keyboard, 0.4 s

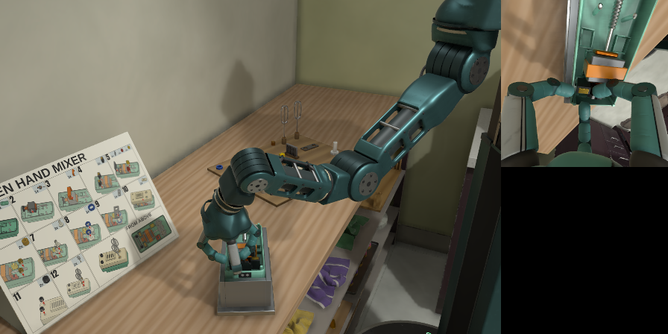R -39 607 764, 13 99 5, 94 -10 -34, 26, tips 0 -26 135, 19 11 136, -14 8 132. Base. Camera 702, -1 45 89, 100 1 0

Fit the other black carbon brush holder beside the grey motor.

> r7 w1 e2 z2 thumb 0 -1 1
